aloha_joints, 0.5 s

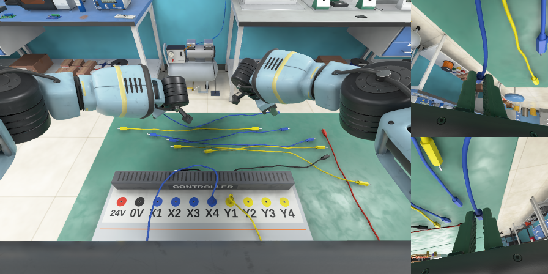R joints 112 9 -119 51 -105 91 -51, 646 -254 918, 9 -64 -76, 99 10 3, 11. L joints 111 16 -110 77 -127 82 -63, 652 172 919, 51 43 -74, -70 71 -7, 11. Torso joints 453. Base. Head 0 51. Camera 162 0 1362, 63 0 -78, 0 -100 0
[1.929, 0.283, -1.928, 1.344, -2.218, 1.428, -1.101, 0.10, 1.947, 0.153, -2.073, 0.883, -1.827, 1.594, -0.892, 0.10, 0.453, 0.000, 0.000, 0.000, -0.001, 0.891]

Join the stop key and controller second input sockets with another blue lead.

[2.035, 0.448, -1.709, 1.432, -1.936, 1.497, -1.070, 0.00, 2.102, 0.313, -1.880, 1.080, -1.652, 1.627, -0.822, 0.00, 0.453, 0.000, 0.000, 0.000, -0.001, 0.891]
